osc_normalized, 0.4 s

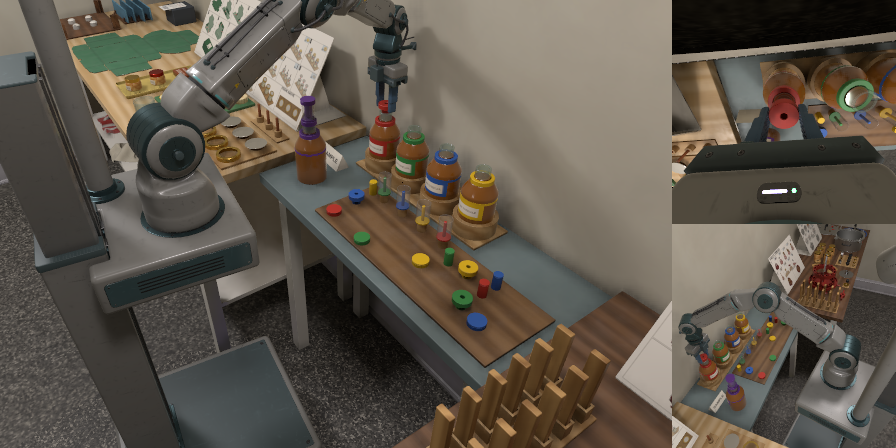R 663 230 197, 0 0 -100, 13 -99 0, 40. Base. Camera -25 -903 816, 34 72 -61, 90 -44 -2

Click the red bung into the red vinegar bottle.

[0.000, 0.001, -0.095, 0.000, 0.000, 0.000, 0.45, 0.000, 0.000, 0.000]
